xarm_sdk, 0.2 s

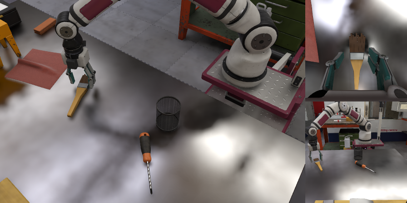R 743 -479 33, 0 0 -100, -47 88 0, 68. Camera 1181 191 764, -53 -40 -75, -60 80 0
arm.set_servo_cartesian([742.9, -479.3, 33.3, 180.0, 0.3, -152.2])
arm.set_gripper_position(482)

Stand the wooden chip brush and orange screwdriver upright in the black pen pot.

arm.set_servo_cartesian([743.5, -478.2, 27.6, 180.0, 0.3, -152.2])
